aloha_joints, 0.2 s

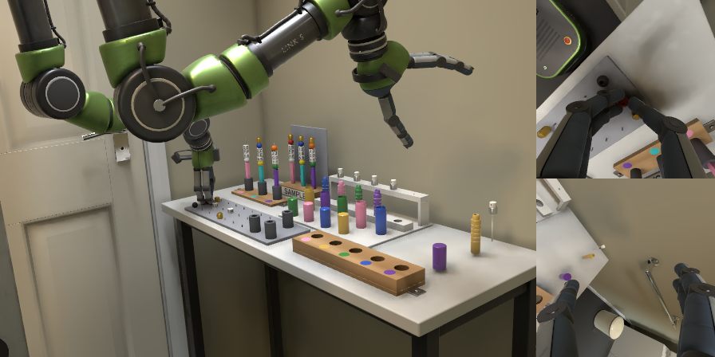R joints 16 2 117 9 -104 13, 579 -348 299, 78 -24 -58, 47 -39 79, 126, tips 0 -75 146, 12 74 147, -12 74 147. L joints 8 0 80 -31 -49 -130, 498 325 25, 1 1 -100, 72 70 2, 4, tips 0 11 146, 12 -10 147, -12 -11 147. Torso joints 779. Base. Camera -174 -952 416, 55 80 -24, 81 -58 -7
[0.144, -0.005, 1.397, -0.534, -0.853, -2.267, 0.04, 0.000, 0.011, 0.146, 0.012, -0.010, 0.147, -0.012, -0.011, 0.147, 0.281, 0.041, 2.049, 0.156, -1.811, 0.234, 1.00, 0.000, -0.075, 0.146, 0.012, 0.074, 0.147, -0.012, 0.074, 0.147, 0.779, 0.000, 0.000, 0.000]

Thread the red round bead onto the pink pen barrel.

[0.144, -0.007, 1.407, -0.532, -0.858, -2.270, 0.00, 0.000, 0.007, 0.144, 0.012, -0.006, 0.145, -0.012, -0.006, 0.146, 0.282, 0.040, 2.051, 0.156, -1.811, 0.234, 1.00, 0.000, -0.075, 0.146, 0.012, 0.074, 0.147, -0.012, 0.074, 0.147, 0.779, 0.000, 0.000, 0.000]
